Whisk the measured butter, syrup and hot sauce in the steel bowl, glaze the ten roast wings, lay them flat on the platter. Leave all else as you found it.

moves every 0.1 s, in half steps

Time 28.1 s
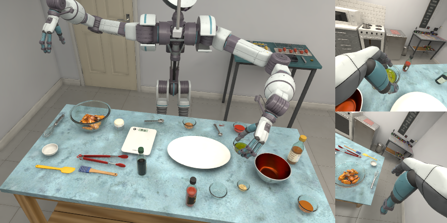C537 R340650608500600500467500405119t521486652i530630654m506630655e374656724 L599701455436577502503500600068t521485653i530398654m506396654e674663587

L608530510e523512537
L608536510e518512532
L605540511
L603540510
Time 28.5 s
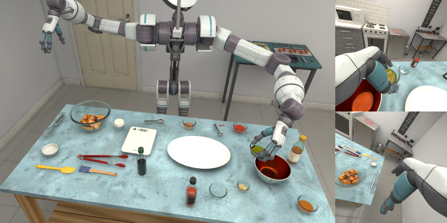C537 R340650608500600500467500405119t521486652i530630654m506630655e374656724 L621708457436577502503500600068t521485653i530398654m506396654e678665594

L603544510
L603548510
L603546510e504512514
L602544512
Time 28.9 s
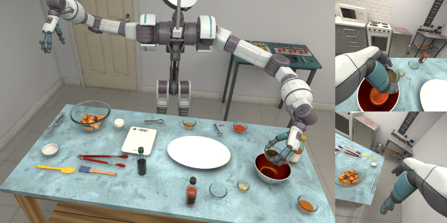C537 R340650608500600500467500405119t521486652i530630654m506630655e374656724 L642718460436576502503500600068t521485653i530398654m506396654e679669598

L596540510
L560528508
L522510502
L500500500
